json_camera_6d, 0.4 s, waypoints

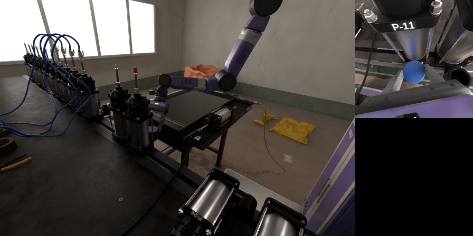R -132 53 869, -23 97 -11, -94 -20 29, 67. Camera 527, 4 -89 -45
{"arm": {"position": [-0.132, 0.053, 0.869], "rotation": [-0.260, -0.169, -0.951, -0.937, -0.195, 0.291], "gripper": 0.067}}

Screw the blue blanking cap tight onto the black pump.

{"arm": {"position": [-0.130, 0.054, 0.868], "rotation": [-0.657, -0.335, -0.676, -0.553, -0.395, 0.733], "gripper": 0.066}}
